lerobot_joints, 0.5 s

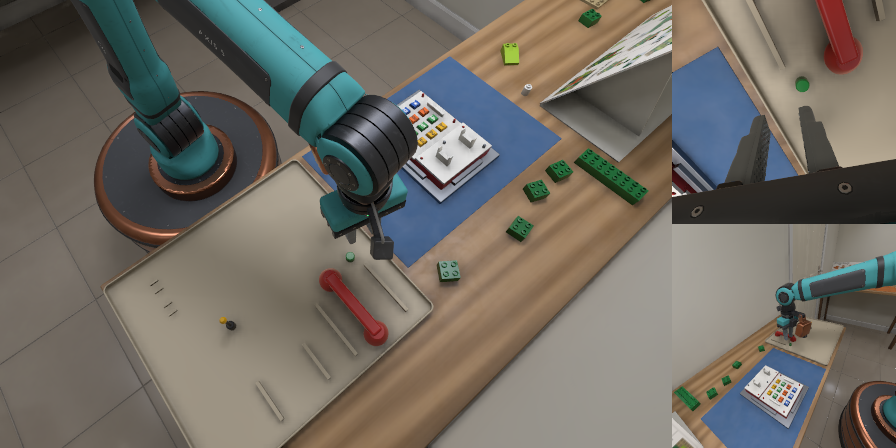R joints 5 7 99 0 74 -157, 718 -59 87, 0 1 -100, -47 -88 0, 28. Camera 846 -274 646, -27 33 -91, 81 59 -3
{"j1.pos": 5.2, "j2.pos": 7.1, "j3.pos": 99.3, "j4.pos": 0.3, "j5.pos": 73.7, "j6.pos": -157.3, "grip.pos": 25}

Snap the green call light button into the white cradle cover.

{"j1.pos": 7.3, "j2.pos": 7.6, "j3.pos": 102.1, "j4.pos": 0.0, "j5.pos": 70.1, "j6.pos": -157.2, "grip.pos": 25}
